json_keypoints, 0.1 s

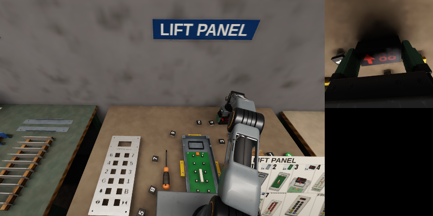R 640 -218 33, 1 1 -100, 6 -100 -1, 82. Base. Camera 21 170 758, 70 3 -72, 4 -100 0
{"arm": {"points": [639.0, -219.0, 152.8, 636.8, -167.2, 33.2, 643.4, -269.2, 32.5]}, "base": [0.0, 0.0, 0.000]}

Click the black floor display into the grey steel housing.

{"arm": {"points": [639.0, -218.9, 152.9, 638.2, -187.1, 33.1, 642.1, -249.2, 32.8]}, "base": [0.2, 0.0, 0.000]}
